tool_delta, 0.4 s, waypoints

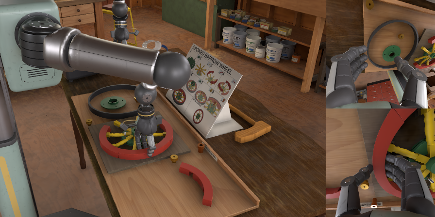R -63 771 1049, 0 100 0, -39 0 92, 25, tips 0 -26 145, 23 21 146, 0 17 147, -23 21 146. L -205 630 1629, 2 97 -24, 44 -23 -87, 64, tips 0 42 145, 23 -39 147, 0 -39 147, -23 -39 147. Base. Camera 1587, 0 49 87, 100 0 0

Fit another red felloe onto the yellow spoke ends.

R500500480500500500506t500497500i500504500m500504500r500504500 L500500500500500500501t500500500i500500500m500500500r500500500 B500500500
